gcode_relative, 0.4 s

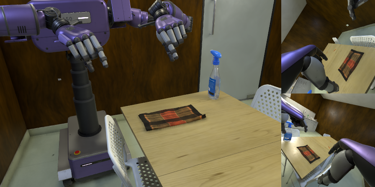R 627 87 1010, 22 31 -92, 88 35 33, 90, tips 26 3 218, 26 162 220, 11 76 130, -17 70 116, -38 69 104. L 654 483 1011, 39 19 -90, -89 33 -31, 95, tips 26 1 218, 26 -165 220, 10 -76 130, -17 -70 116, -37 -69 104. Camera 1632 -2 1272, -88 26 -40, 31 95 -6

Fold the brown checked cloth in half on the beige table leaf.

T1 G91 G1 X-0.1 Y-0.7 Z-0.1 A0.2 B-0.1 C-0.2 S121.8
T1 M100 (thumb) 0.5 -13.5 -1.9
T1 M100 (index) 0.5 12.0 -1.9
T2 G91 G1 X-0.5 Y0.1 Z0.6 A0.0 B0.0 C0.0 S121.7
T2 M100 (thumb) 0.0 10.3 -1.7
T2 M100 (index) -0.2 -11.5 -2.6
